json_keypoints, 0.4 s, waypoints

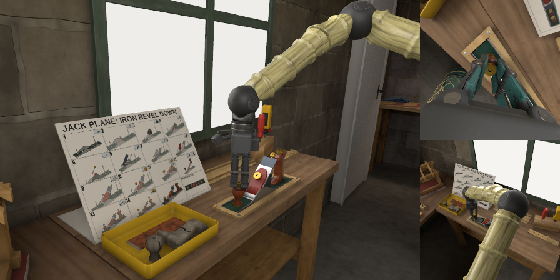R 828 -182 87, 0 0 -100, 9 -100 0, 19. Base. Camera 773 658 426, 17 -95 -26, -98 -18 3
{"arm": {"points": [828.2, -182.4, 206.6, 826.5, -162.9, 86.6, 830.0, -202.0, 86.6]}, "base": [0.0, 0.0, 0.000]}

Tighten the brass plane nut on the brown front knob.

{"arm": {"points": [828.1, -182.2, 206.3, 836.4, -169.9, 86.3, 819.9, -194.2, 86.3]}, "base": [0.0, 0.1, 0.000]}
